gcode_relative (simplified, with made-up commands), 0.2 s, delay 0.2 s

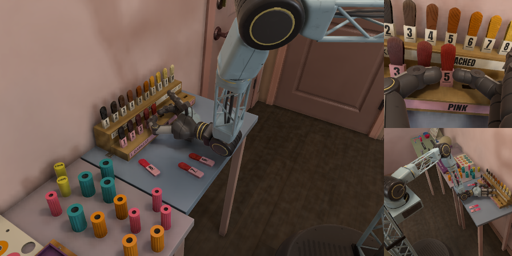R 848 -133 864, 93 -35 -6, -35 -93 10, 15, tips 0 -22 158, 30 101 174, 0 17 160, -30 100 175. Camera 582 703 1464, 13 -79 -60, -98 -19 5

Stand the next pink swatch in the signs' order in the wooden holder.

G91 G1 X0.0 Y-0.1 Z0.0 A0.0 B0.0 C0.0 S21.7
M100 (thumb) 0.0 -1.4 0.0
M100 (index) 0.0 1.7 -1.1
M100 (middle) 0.0 3.6 0.0
M100 (ring) 0.0 4.0 -2.0
